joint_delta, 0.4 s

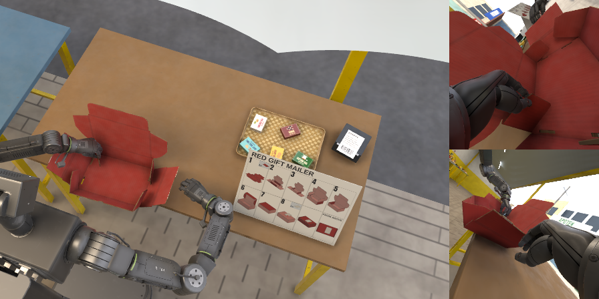R joints 5 54 -15 79 136 -68 -99, 447 -303 893, 22 60 -77, 27 72 64, 12, tips 12 27 105, 17 51 105, 4 52 105, -11 53 102, -23 54 92. L joints 37 48 -62 109 58 -37 -9, 471 84 873, 15 -16 -98, -50 84 -21, 0, tips 13 -35 104, 17 -45 106, 1 -43 105, -10 -42 102, -22 -38 90. Torso joints 771. Base. Camera -138 -606 2533, 44 12 -89, 34 -94 4

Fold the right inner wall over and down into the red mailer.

R545463441536477531522509t500495500i500505500m500505500r500504500l500505499 L499496493480533508483500t505464476i499522488m504511493r501504498l499497502 T499 B500500500
